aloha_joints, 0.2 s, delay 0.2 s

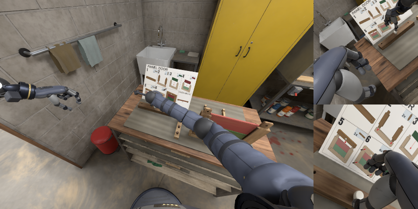R joints 55 5 -62 62 4 -71 80, 712 -33 114, 23 5 -97, 90 -40 19, 68, tips 15 5 124, 21 89 126, 4 88 125, -13 89 121, -27 89 109. L joints 35 70 -18 96 102 -70 -23, 522 368 304, 2 -24 -97, -78 61 -17, 30, tips 15 -24 125, 24 -70 125, 6 -69 125, -10 -40 66, -21 -39 60. Torso joints 843. Base. Head -5 46. Camera 131 -7 676, 69 -6 -72, -9 -100 0
[0.612, 1.221, -0.320, 1.671, 1.789, -1.229, -0.407, 0.31, 0.015, -0.024, 0.125, 0.024, -0.070, 0.125, 0.006, -0.069, 0.125, -0.010, -0.040, 0.066, -0.021, -0.039, 0.060, 0.966, 0.080, -1.082, 1.076, 0.065, -1.245, 1.398, 0.71, 0.015, 0.005, 0.124, 0.021, 0.089, 0.126, 0.004, 0.088, 0.125, -0.013, 0.089, 0.121, -0.027, 0.089, 0.109, 0.843, 0.000, 0.000, 0.000, -0.086, 0.802]

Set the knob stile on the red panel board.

[0.613, 1.220, -0.320, 1.671, 1.789, -1.230, -0.407, 0.31, 0.015, -0.023, 0.124, 0.024, -0.070, 0.125, 0.006, -0.069, 0.125, -0.010, -0.040, 0.066, -0.021, -0.039, 0.060, 0.930, 0.068, -1.048, 1.049, 0.028, -1.236, 1.383, 0.71, 0.015, 0.005, 0.124, 0.021, 0.089, 0.126, 0.004, 0.089, 0.125, -0.013, 0.089, 0.121, -0.027, 0.090, 0.109, 0.843, 0.000, 0.000, 0.000, -0.085, 0.803]
